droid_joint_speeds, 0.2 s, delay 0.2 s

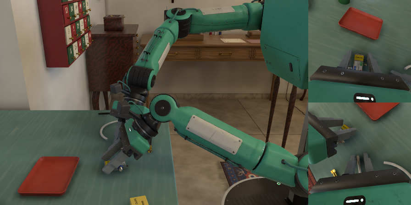R joints 89 -3 -112 62 90 -34 -165, 734 195 16, 34 49 -81, 81 -58 -1, 24. L joints 35 30 -29 95 -164 70 35, 771 295 21, 74 6 -67, 10 -99 1, 46. Torso joints 570. Camera 731 940 453, -12 -92 -38, -99 13 0

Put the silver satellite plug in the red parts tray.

[0.08, 0.05, 0.04, 0.10, -0.01, -0.05, 0.04, 0.79, 0.00, 0.00, 0.00, 0.00, 0.00, 0.00, 0.00, 0.58, 0.000]
